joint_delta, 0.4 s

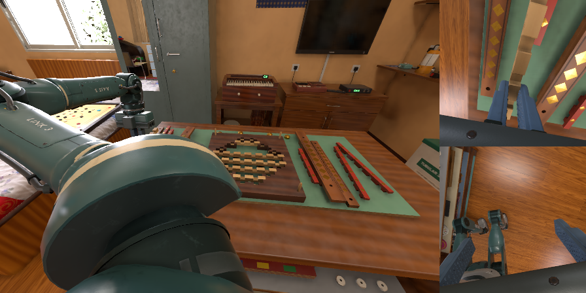R joints -7 130 35 98 -45 104 -151, 350 -329 1142, 0 0 -100, 0 -100 0, 110. L joints 72 139 -85 91 -75 93 11, 7 651 889, -9 -16 -98, 86 -51 0, 13. Torso joints 284. Base. Head 66 35. Camera 65 80 1230, 34 75 -57, 91 -41 0

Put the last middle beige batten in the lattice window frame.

R500501501498501502499500 L447423613578480538461494 T499
